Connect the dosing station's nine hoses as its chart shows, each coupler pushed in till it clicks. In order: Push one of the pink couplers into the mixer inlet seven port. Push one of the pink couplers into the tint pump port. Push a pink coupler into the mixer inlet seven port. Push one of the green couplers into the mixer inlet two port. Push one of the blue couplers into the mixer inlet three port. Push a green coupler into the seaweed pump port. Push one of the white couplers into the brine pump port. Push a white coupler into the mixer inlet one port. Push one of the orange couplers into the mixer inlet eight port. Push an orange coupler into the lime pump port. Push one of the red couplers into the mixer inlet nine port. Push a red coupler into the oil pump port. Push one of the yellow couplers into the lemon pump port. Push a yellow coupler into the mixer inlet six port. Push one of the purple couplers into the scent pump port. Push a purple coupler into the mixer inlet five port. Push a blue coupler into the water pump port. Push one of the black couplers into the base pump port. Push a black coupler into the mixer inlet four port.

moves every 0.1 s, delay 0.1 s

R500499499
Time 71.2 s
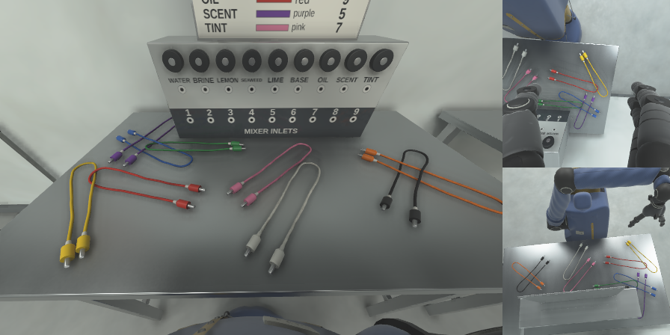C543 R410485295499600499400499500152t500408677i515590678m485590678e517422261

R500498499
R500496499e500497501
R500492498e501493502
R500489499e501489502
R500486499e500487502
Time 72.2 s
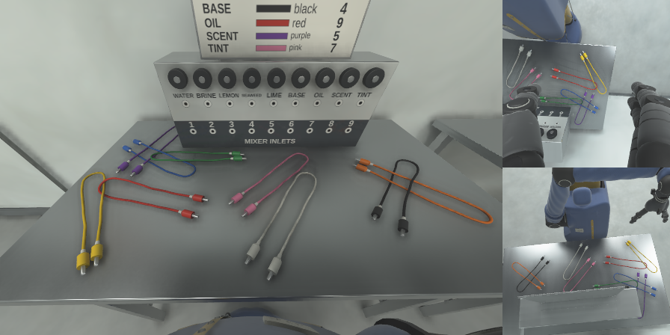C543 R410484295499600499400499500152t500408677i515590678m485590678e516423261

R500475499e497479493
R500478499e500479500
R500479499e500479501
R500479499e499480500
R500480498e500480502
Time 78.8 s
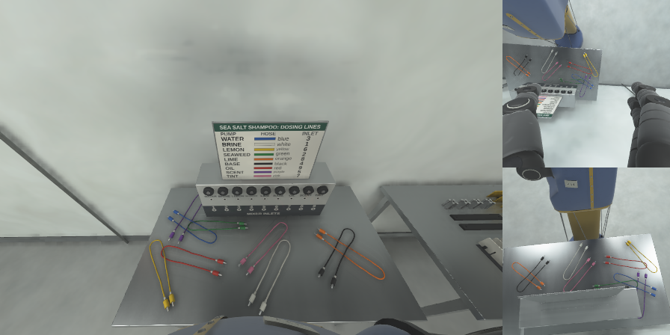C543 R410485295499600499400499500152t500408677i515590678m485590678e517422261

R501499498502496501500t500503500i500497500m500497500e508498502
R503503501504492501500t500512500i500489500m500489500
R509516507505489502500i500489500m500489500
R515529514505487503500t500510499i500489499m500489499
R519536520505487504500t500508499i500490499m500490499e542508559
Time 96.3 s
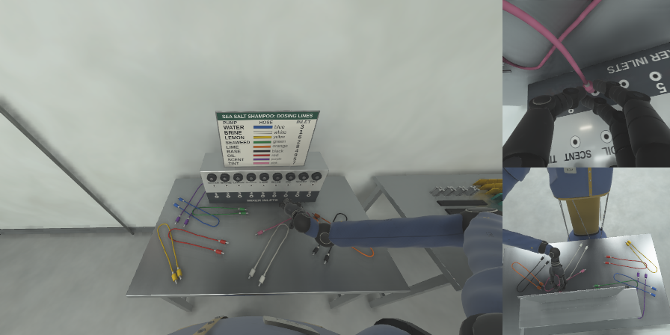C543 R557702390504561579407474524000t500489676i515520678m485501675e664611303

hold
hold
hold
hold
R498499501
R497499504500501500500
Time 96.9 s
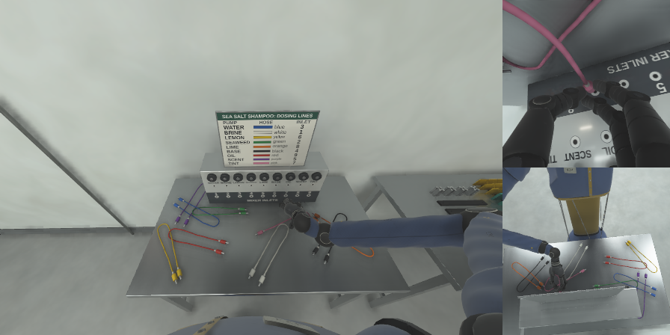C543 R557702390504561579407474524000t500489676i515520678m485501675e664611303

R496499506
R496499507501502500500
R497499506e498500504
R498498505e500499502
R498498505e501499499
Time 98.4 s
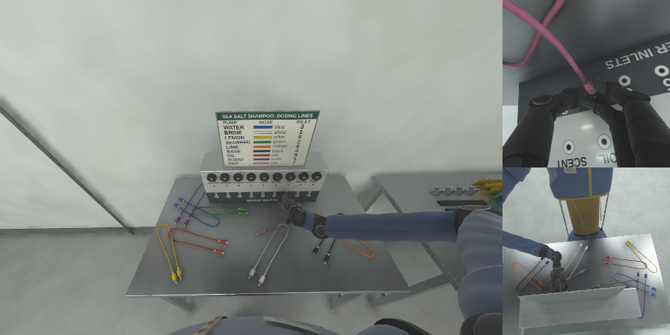C543 R556702396506560580407474526000t500489676i515520678m485501675e662612306

hold
hold
hold
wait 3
R499498501
R499498503
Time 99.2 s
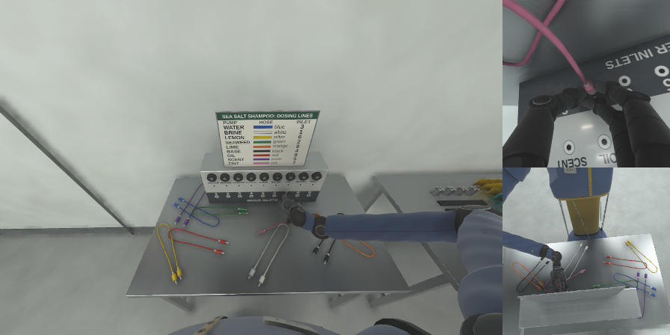C543 R556702396506560580407474526000t500489676i515520678m485501675e662612306

R499499504
R499499505t500511496i500484494m500497499
R499499506t500514494i500482493m500495498
R499499506t500516492i500480492m500493496
R499498506t500519490i500478491m500492495
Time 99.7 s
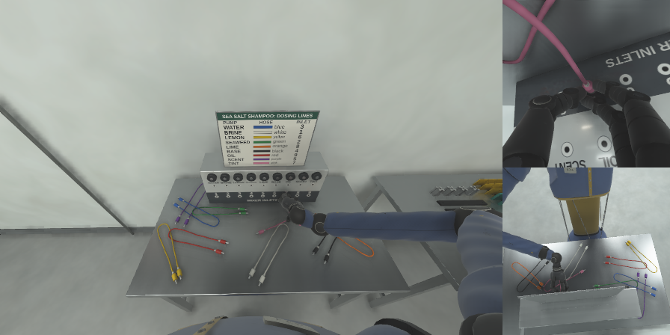C543 R556702399506561579407474527000t500490676i515519677m485500674e662612306

R499498507t500521489i500477490m500490494
R499499508t500522489i500476490m500490495
R499499509t500521489
hold
hold
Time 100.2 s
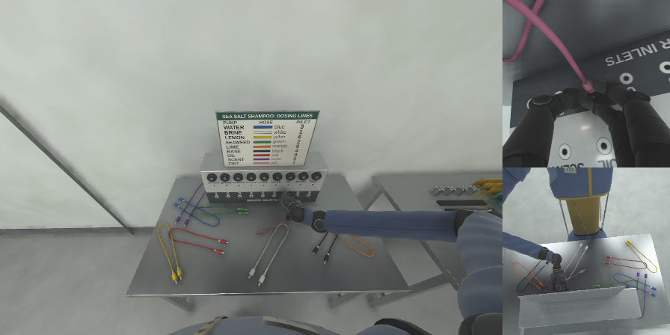C543 R556702401505561579407474526000t500490676i515519677m485499674e662613306

hold
R499498503t500518491i500479492m500492496
R499498501t500508496i500491497m500497498
R499498500t500499500i500501500m500501500
R499498498t500498500i500502500m500502500
R499498497t500497500i500503500m500503500
R499499496t500496500i500503500m500504500
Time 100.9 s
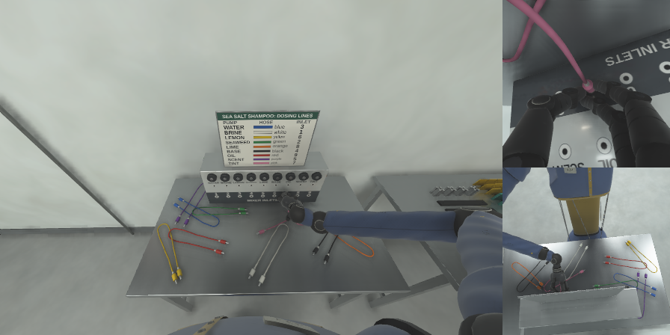C543 R556702400506561579407474526000t500488676i515521677m485500674e662613306

R499498493t500488500i500510500m500516502
R499496489t500489500m500519503
R499494484t500491500i500505500m500517503e503496499
R499492480i500499500m500510502e505494498
R498486476500494500500t500498501i500496501m500506502e515486489
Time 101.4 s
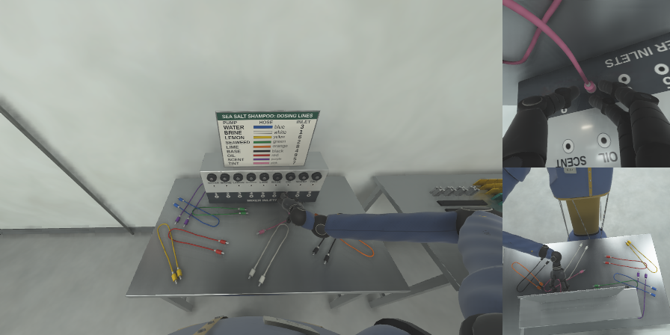C543 R556701396505560580407474526026t500476676i515530678m485519676e662612305

R498480474500487499500i500495501m500503501e525477479
R495482477500483500500i500496500e527474476
R492490482500482500500m500501500e523477479
R490496485500481500500e519479482
R489499488500480500500e516479485
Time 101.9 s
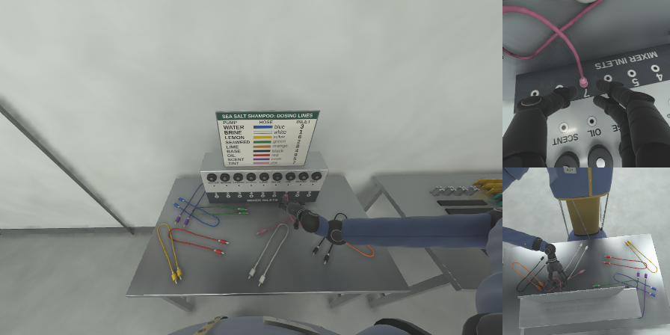C543 R554693385488560579403474505028t500474677i515525678m485524678e672602298

R488500490500480501500e513480488
R488501490499481501500
R488501490499481500500
R487502490500480500500
R487502490500480501500
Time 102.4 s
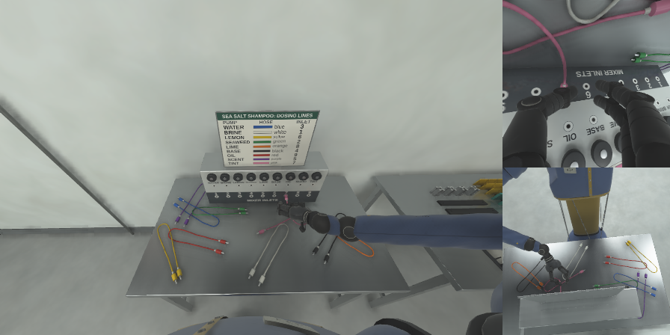C543 R546694379460560569408475469028t500474677i515525678m485525678e678593292

R487501490499481501500
R486502489499481500500
R486502489499481500500e500489506
R485502490499480500500
R485502490500480500500
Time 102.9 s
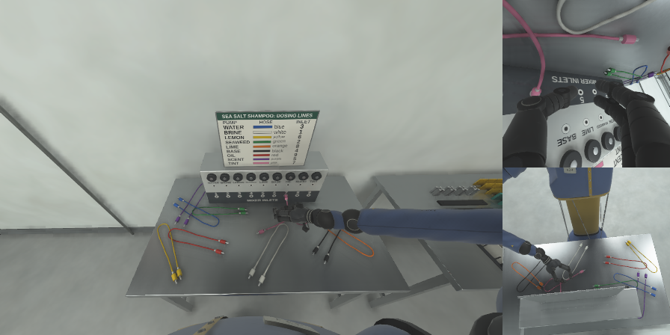C543 R539695374440560553423474442028t500474677i515525678m485525678e679589293

R485502489500481500500
R485501489499481500500
R485502490499481499500
R484502489499481499500e490493521
R484501490499481500500
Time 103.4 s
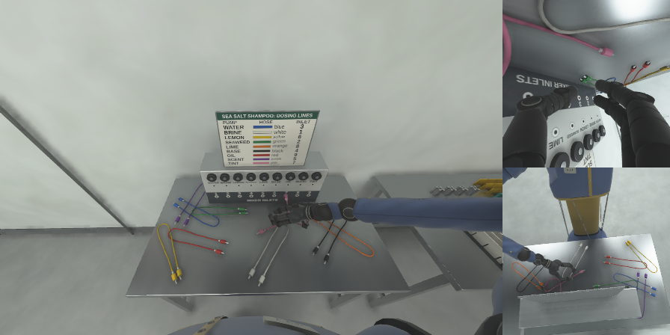C543 R530697367425560527450474417028t500474677i515525678m485525678e675586302

R484501491499481500500
R485502490500481500500
R484502490500481500500
R485503491500481499500
R485504491499481499500
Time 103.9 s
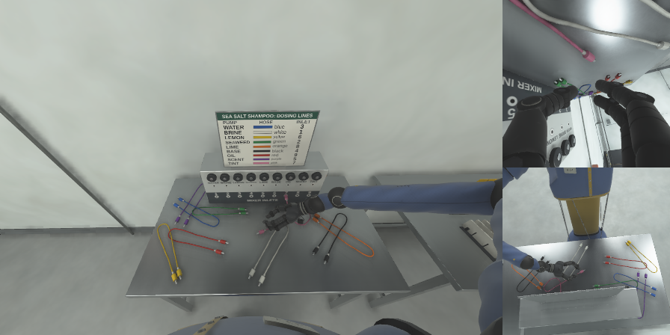C543 R523698362420560502479474406028t500474677i515525678m485525678e669585312

R487506493499481500500e474496533
R489510495500482500500e472495534
R493512498500485499500e475498528
R497512498500489499500
R499506499500494500500
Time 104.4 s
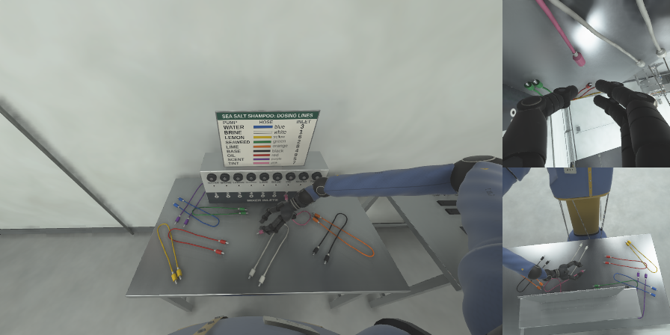C543 R517703358423560476510474404028t500474677i515525678m485525678e656583328

hold
R500499499
R499499499500500499500
R499500499t500503500i500497500m500498500
R499506500t500504498m500497499
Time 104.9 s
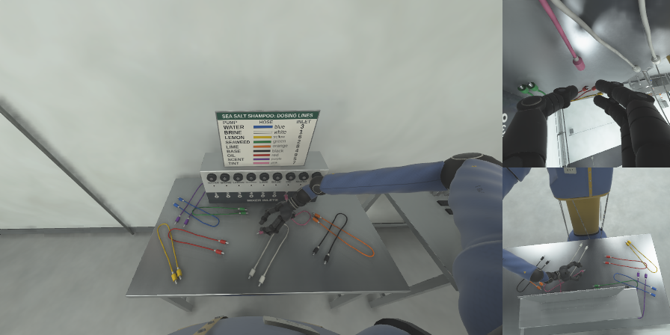C543 R517705358425560472515474405028t500474677i515525678m485525678e653584331

R499513500t500502500m500498500
R499519500t500504499i500498499m500497499
R499521500t500499500i500501500m500501500
R500520500501500499500t500499500i500500501m500500501
R500516500t500498501i500500501
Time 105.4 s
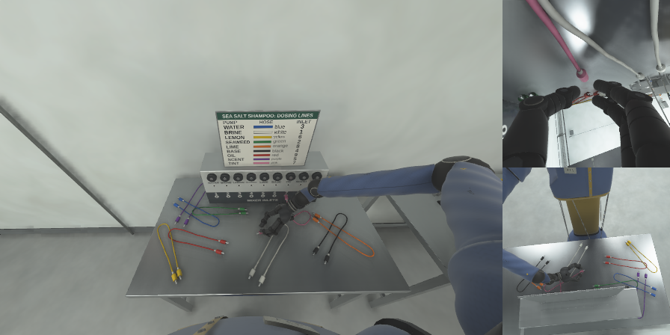C543 R517713358425560471515473405020t500478676i515522677m485522677e650588332

R499511500
R498506499
R499503499
hold
Rt500504501i500494500m500494500
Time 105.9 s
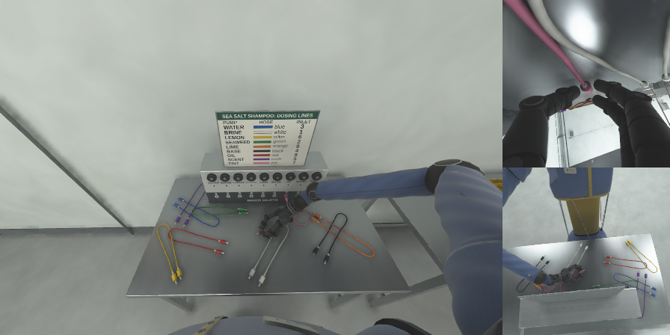C543 R517718359425560472515475404021t500478676i515522678m485522679e649591332

hold
Rt500504500m500494499
Rt500506500i500493500m500494500
Rt500506500m500494500
Rt500505500i500493499m500495500
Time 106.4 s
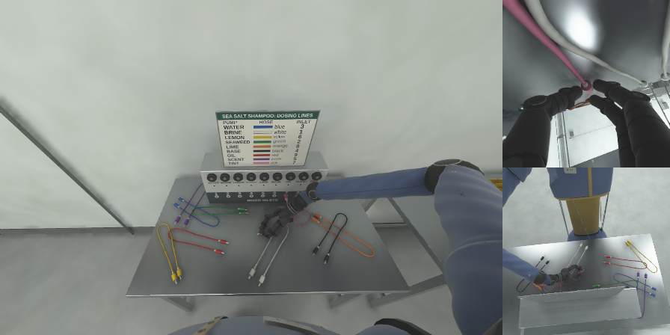C543 R518718359425560471515474405012t500483677i515520679m485515678e648591333

Rt500500499i500497499m500494500
Rt500505497i500493497m500496498
Rt500515493i500485494m500490495
Rt500524489i500477492m500484492
Rt500518492i500479493m500488495
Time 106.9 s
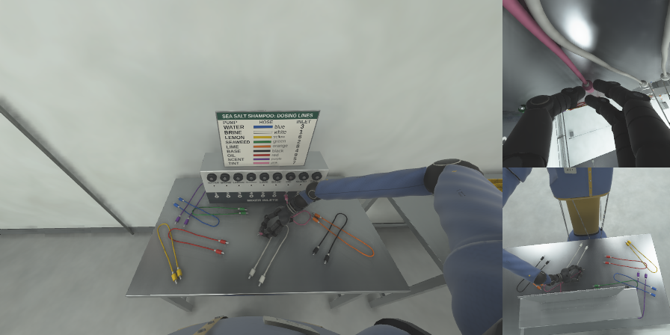C543 R517718359426560471515473405002t500489675i515521678m485507676e648591333

Rt500511495i500482494m500495497
Rt500516492i500474490m500491495
Rt500518490i500473489m500489494
R499500498
R499495498
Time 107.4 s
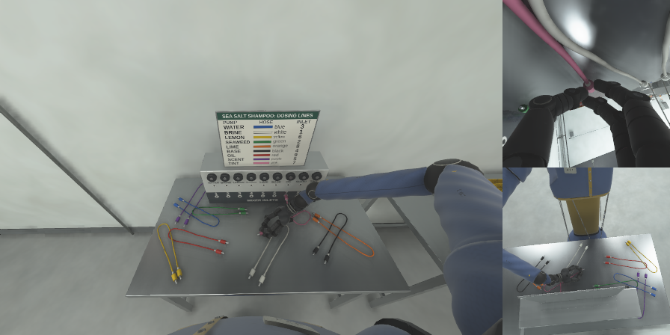C543 R517718359426560471515473405000t500492674i515521679m485502674e648591333

R499488499e503491500
R499479499t500517492i500475490m500491496
R499476499t500511495i500479492m500495498
R500479499t500506498i500483494m500499500
R499485499t500505498i500484495m500500499
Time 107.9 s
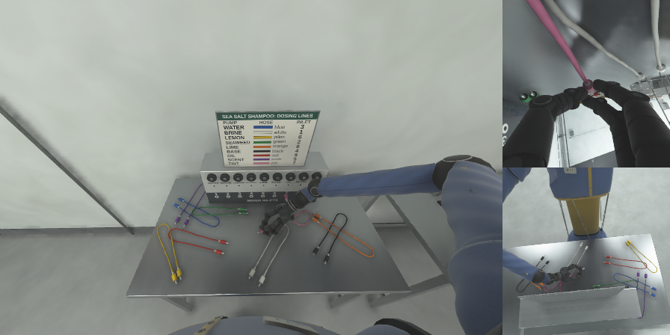C543 R517710359426561472515474404000t500491675i515520679m485502675e651587332

Rm500500499
Rt500507497
hold
hold
hold
hold
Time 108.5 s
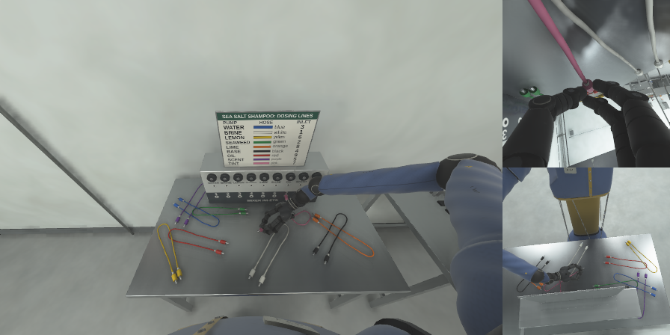C543 R517708359426561472515474405000t500490676i515519679m485503675e652585331

R500493499500504500500
R502486499500509500500
R508481499500513500500
R514478501500516500500
R518478503500518500500t500509496i500484493m500497499
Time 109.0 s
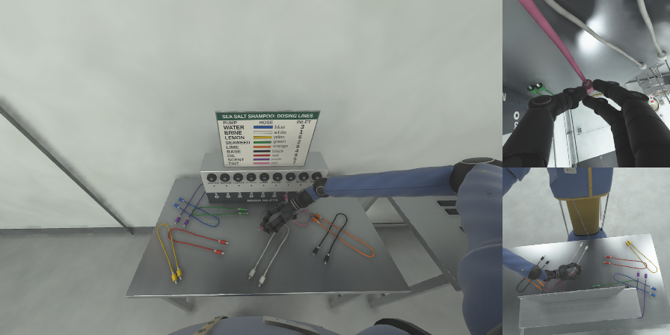C543 R519703359423561481504474404000t500490676i515519679m485503675e659584324

R519478505500518501500t500508497i500485494m500498500
R521479505500518501500t500509496i500484493m500497499e529491463
R522479505500518500500t500508497i500485494m500499500
R522480505500518500500
R523482505501518501500
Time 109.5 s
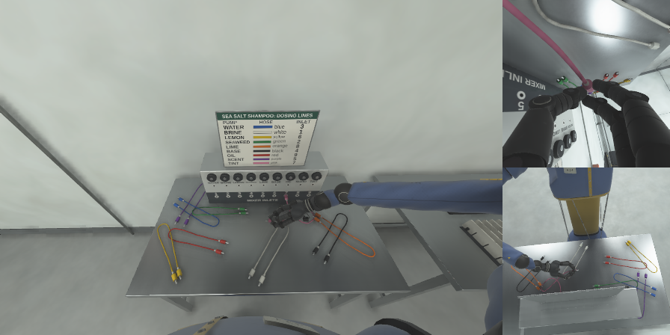C543 R530692363421561507472474408000t500490676i515519679m485503675e674580305

R524484505501518501500t500509496i500484494m500498499
R525486506500518500500t500512495i500482493m500495498
R525487507500518500500t500508496i500485494m500499499
R525489506501518500500t500509496i500484494m500498499
R525491506501518500500e512493473
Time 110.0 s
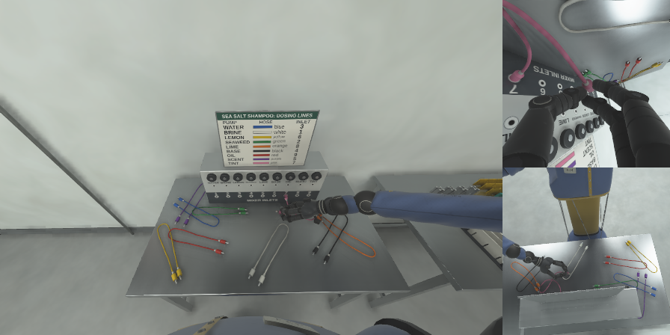C543 R544684367427560533443473422000t500490676i515519679m485502675e684576287

R526492507500518500500t500512495i500482493m500496498e510492477
R526493507500518500500i500494498m500496499
R526494507501518500500t500512494i500496499m500493497
R521495505501515500500t500515493i500493498m500490496
R510497502t500517491i500491496m500488494
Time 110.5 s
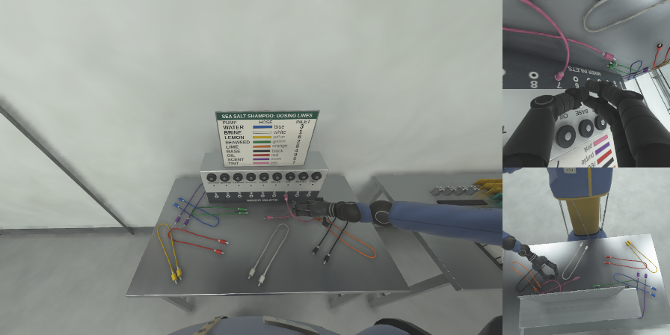C543 R561680372444560557419474448000t500494674i515506675m485504676e690573273

Rt500519489i500489495m500486493
Rt500520488i500487494m500484492
Rt500517491i500490496m500487495
R499495498t500513492i500493497m500490496
R499486495t500502497i500501500m500500499
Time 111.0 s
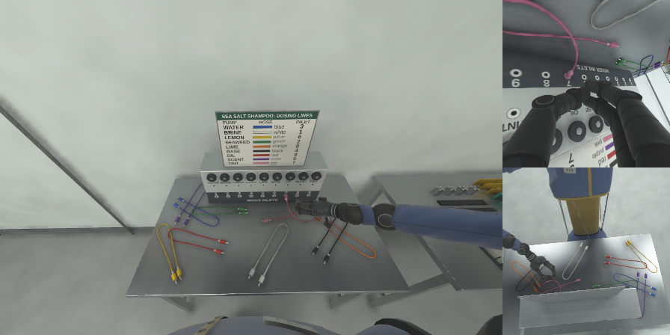C543 R562679373446560559417474451000t500496674i515505675m485504675e690573273

R499475492t500486501i500513503m500514502
R499462489t500478502i500520503m500519502
R499459487t500480503m500520503
R499466489i500510501
R499477493
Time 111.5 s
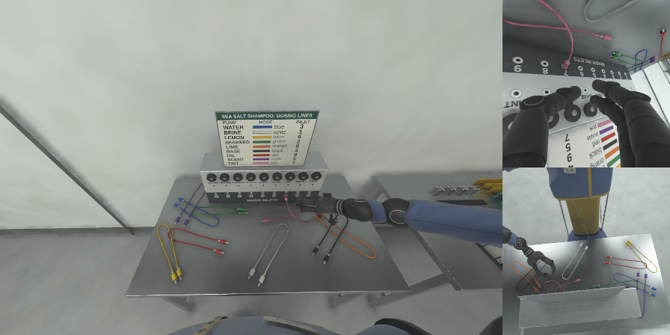C543 R562665369446560559417474451022t500476676i515522678m485520678e693568265

R499489497t500499500m500501500
hold
hold
Rt500501500i500499500m500499500
R498499498500499500500
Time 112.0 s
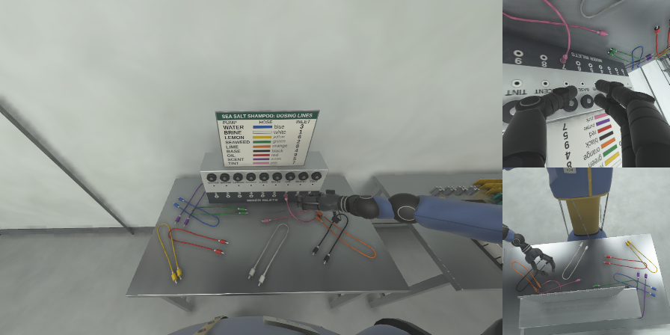C543 R562660367446560559417474451029t500473676i515525678m485525678e693566262

R496500499500495500500
R492504500500490500500
R485514500500485500500
R478522500500482500500e492508527
R474527500500481500500e489509535
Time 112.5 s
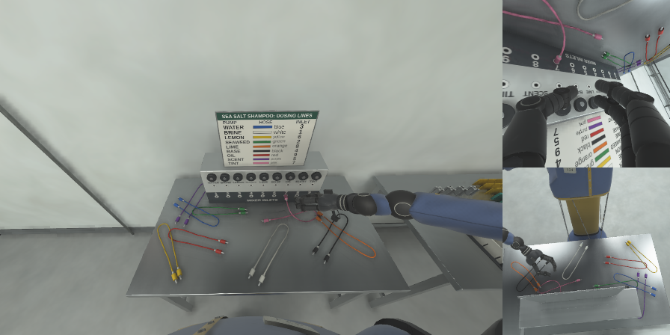C543 R558664368437560549427474437028t500474676i515524678m485524678e691568270

R472528501500481500500
R470530500500481500500
R469531499500481500500
R468532499500481499500
R468532500500481499500
